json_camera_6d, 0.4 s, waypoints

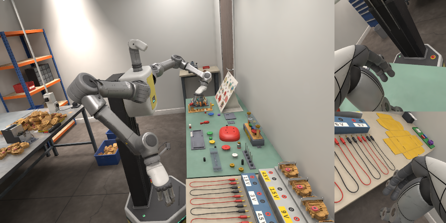R 0 343 846, 14 91 38, 35 32 -88, 22, tips 15 31 134, 26 70 136, 7 70 135, -11 43 71. L 273 -75 1839, 13 91 39, 76 -34 56, 58, tips 13 -14 134, 26 -88 135, 7 -88 135, -11 -43 71. Base. Camera 807, -15 -91 -38
{"right": {"position": [0.000, 0.343, 0.846], "rotation": [0.925, -0.262, 0.276, 0.352, 0.316, -0.881], "gripper": 0.022, "thumb": [0.015, 0.031, 0.134], "index": [0.026, 0.070, 0.136], "middle": [0.007, 0.070, 0.135], "ring": [-0.011, 0.043, 0.071]}, "left": {"position": [0.273, -0.075, 1.839], "rotation": [-0.641, -0.225, 0.734, 0.757, -0.343, 0.556], "gripper": 0.058, "thumb": [0.013, -0.014, 0.134], "index": [0.026, -0.088, 0.135], "middle": [0.007, -0.088, 0.135], "ring": [-0.011, -0.043, 0.071]}, "base": [0.000, 0.000, 0.000]}

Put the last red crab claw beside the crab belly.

{"right": {"position": [0.000, 0.343, 0.846], "rotation": [0.925, -0.262, 0.276, 0.352, 0.316, -0.881], "gripper": 0.023, "thumb": [0.015, 0.032, 0.134], "index": [0.026, 0.070, 0.136], "middle": [0.007, 0.070, 0.135], "ring": [-0.011, 0.044, 0.071]}, "left": {"position": [0.299, 0.003, 1.771], "rotation": [-0.966, 0.040, 0.256, 0.218, -0.407, 0.887], "gripper": 0.059, "thumb": [0.012, -0.013, 0.134], "index": [0.026, -0.088, 0.135], "middle": [0.007, -0.088, 0.135], "ring": [-0.011, -0.043, 0.071]}, "base": [0.000, 0.000, 0.000]}
